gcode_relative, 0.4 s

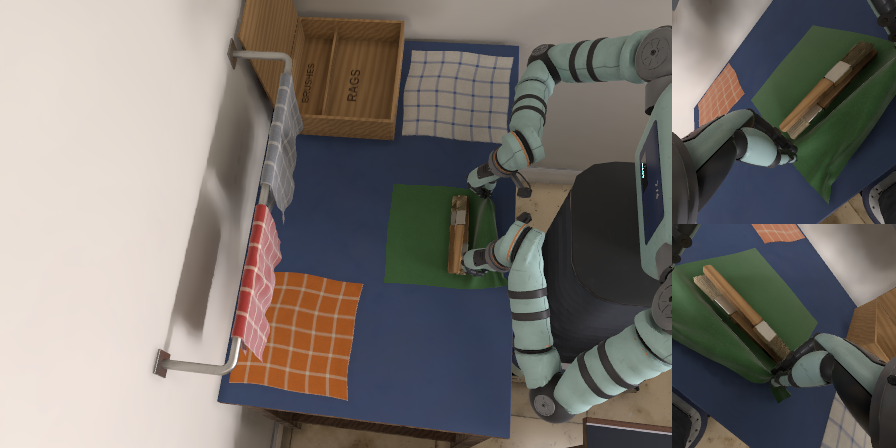R 358 -90 54, -26 0 -96, 96 0 -26, 0, tips 12 34 106, 18 43 106, 3 43 106. L 360 92 55, -26 0 -97, -97 0 26, 0, tips 11 -35 105, 18 -41 105, 3 -42 105. Base. Camera 506 538 1364, 13 -37 -92, -99 -12 -9

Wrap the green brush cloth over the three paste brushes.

T1 G91 G1 X17.1 Y0.1 Z5.3 A0.0 B7.7 C0.0 S0.0
T1 M100 (thumb) 0.5 2.0 0.0
T1 M100 (middle) 0.3 -1.6 0.0
T2 G91 G1 X17.8 Y0.0 Z4.8 A0.0 B7.7 C0.0 S0.0
T2 M100 (middle) 0.0 1.1 0.0
